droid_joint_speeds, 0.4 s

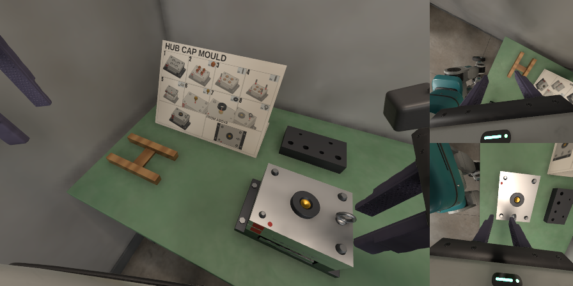R joints 124 58 -93 143 -59 92 15, 248 -199 251, 1 -1 -100, 94 -35 1, 45. L joints 148 70 -117 117 120 -107 -27, 330 330 330, 0 0 -100, 96 28 0, 77. Torso joints 365. Base. Head 7 50. Camera 146 9 529, 63 7 -77, 12 -99 0

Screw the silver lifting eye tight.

[0.11, -0.13, 0.13, 0.01, 0.21, -0.01, 0.16, 0.65, 0.00, 0.00, 0.00, 0.00, 0.00, 0.00, 0.00, 0.40, 0.000, 0.000, 0.000, 0.000, 0.00, 0.00]
